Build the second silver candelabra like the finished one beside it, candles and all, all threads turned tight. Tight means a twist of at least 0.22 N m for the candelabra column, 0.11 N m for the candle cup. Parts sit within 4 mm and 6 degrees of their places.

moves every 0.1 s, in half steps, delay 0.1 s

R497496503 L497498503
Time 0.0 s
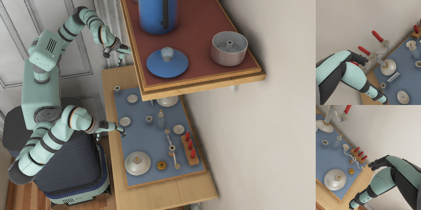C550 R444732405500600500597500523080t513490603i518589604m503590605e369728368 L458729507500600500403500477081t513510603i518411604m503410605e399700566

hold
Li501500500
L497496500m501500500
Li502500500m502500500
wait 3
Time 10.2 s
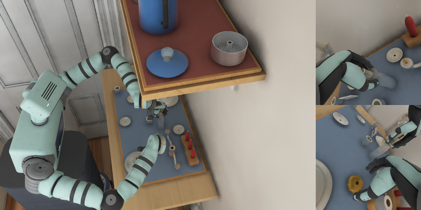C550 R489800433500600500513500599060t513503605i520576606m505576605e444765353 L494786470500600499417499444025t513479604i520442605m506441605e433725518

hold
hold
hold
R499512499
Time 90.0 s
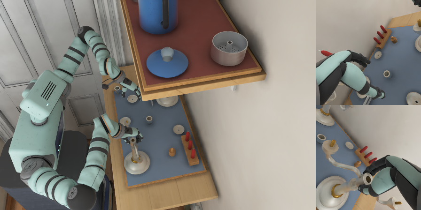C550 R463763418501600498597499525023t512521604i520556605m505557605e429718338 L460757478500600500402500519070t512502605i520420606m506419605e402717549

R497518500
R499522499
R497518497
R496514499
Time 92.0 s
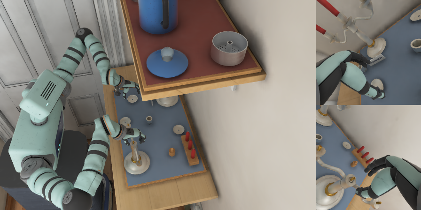C550 R468756410501600498596499527047t513510605i520570606m505569605e424718332 L456785506500600500418500443070t512502605i520420606m506419605e398724555

R537474414i500511500 L491542541500464500500e507506498
R539478413 L491542541500464500500
R539484413m500502500 L493542540501464499500
R539496416500500500500 L492540534501468501500
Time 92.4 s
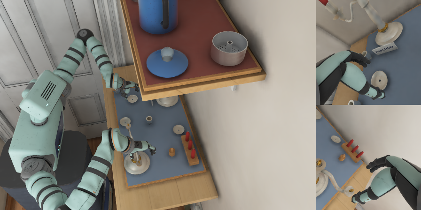C550 R477752390500600499596500527070t513498604i520580606m505581605e416723321 L454796516500600500437500423070t512502605i520420606m506419605e399726555

R538510423 L495534526501474501500
R525524447 L496518513501484499500
R509528473 L497502503
R501518490 L496498502500500500500
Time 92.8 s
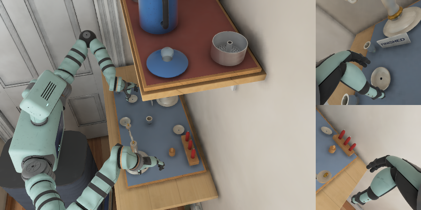C550 R483757378500600500596500527070t513498604i520580606m505581605e413727316 L454801519500600501447501415070t512502605i520420606m506419605e401728555

hold
hold
L500496500
hold
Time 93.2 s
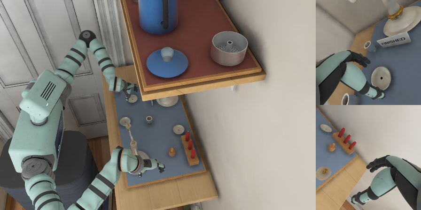C550 R483757378500600499596500527070t513498604i520580606m505581605e413728316 L454801520500600501447501415070t512502605i520420606m506419605e401728555

hold
hold
R496494502
hold
hold
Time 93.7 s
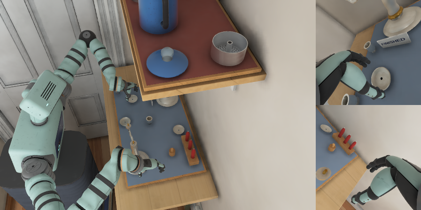C550 R483757378500600499596500527070t513498604i520580606m505581605e413727316 L454801519500600501447501415070t512502605i520420606m506419605e401728555

hold
L499512499
L499528499
L499530501
L499524501
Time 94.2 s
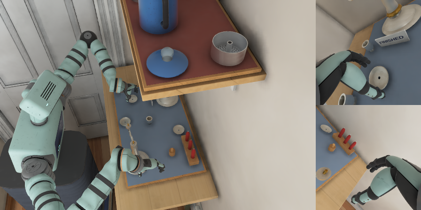C550 R483757378500600499596500527070t513498604i520580606m505581605e413727316 L454805519500600501447501415070t512502605i520420606m506419605e403730555

L497520500
L497514500
L497506500
hold
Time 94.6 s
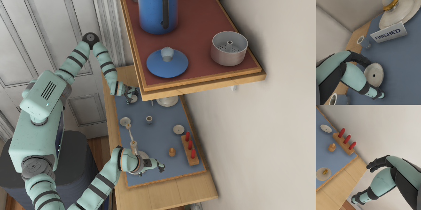C550 R483757378500600499596500527070t513498604i520580606m505581605e413727316 L454809520500600501447501415070t512502605i520420606m506419605e404731554

hold
Lt500498500i500501500m500503500
Lt500495500i500507500m500505500
Li500509500
Lt500496500i500503500m500505500
Lt500496500i500503500m500505500
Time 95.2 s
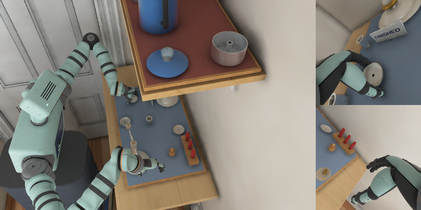C550 R483757378500600499596500527070t513498604i520580606m505581605e413727316 L454809519500600501447501415060t513498605i520427606m506424605e404731554

Lt500499500i500499500m499500500
Lt500498500i500502500m500501500
Li500501500m500502500
L497498500501500499500t500498500i499500500m500502500
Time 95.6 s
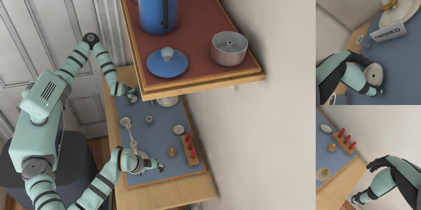C550 R483757378500600499596500527070t513498604i520580606m505581605e413727316 L454809519500600501447501415056t513495605i520427606m505427605e404731554

Lt500497500m500502500
Li500500499
Li500501500
Lt500498500m500502500
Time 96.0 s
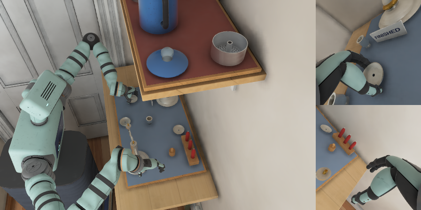C550 R483757378500600499596500527070t513498604i520580606m505581605e413727316 L454810520501600501447501415053t513494605i520427605m505428605e404731554

Lt500497500i500502500
L499494499
L498474496500504500500m500502500
L498450490500510500500
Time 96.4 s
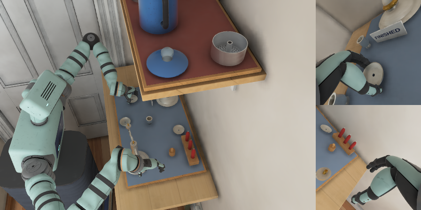C550 R483757378500600499596500527070t513498604i520580606m505581605e413727316 L454807519501600501446501416052t513493605i520428605m505429606e404730554

L499432472500520500500
L500420448500526500500
R499498499 L500420431500530500500t500498500
L501426421499530501500
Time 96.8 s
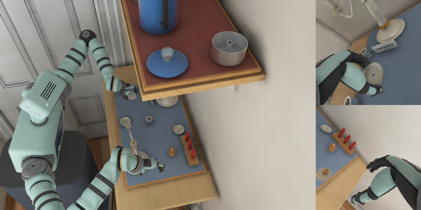C550 R483757378500600499596500527070t513498604i520580606m505581605e413727316 L454792509501600501431501427052t513493605i520428605m505429606e402724553

L502430416499530501500t500499500
L501432415500530500500
L499434414500530500500i500500501
L501436412499532501500e526460453
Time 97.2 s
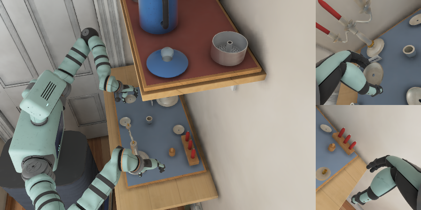C550 R483757378500600499596500527070t513498604i520580606m505581605e413727316 L455777490501600501416501445052t513494605i520428605m505429606e408716544

L501438412499532501500
L500440409497530500500t500497500i500502499
L500442409497530500500t500496500
L500444409500530500500
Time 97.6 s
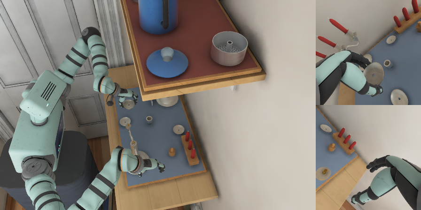C550 R483757378500600499596500527070t513498604i520580606m505581605e413728316 L455764470500600501406500467052t513493605i520429605m505429606e413708533

L502448408500530500500t500497500
L500452407497530500500t500498500i500501500
L502464411497528500500t500499500
L501480421497526500500
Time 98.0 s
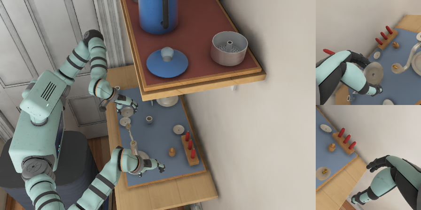C550 R483757378500600499596500527070t513498604i520580606m505581605e413728316 L456754449499600501401499489052t513493605i520428605m505429606e419703520

L500504448499518499500
L499524480499510499500i500500501
L500520497
hold
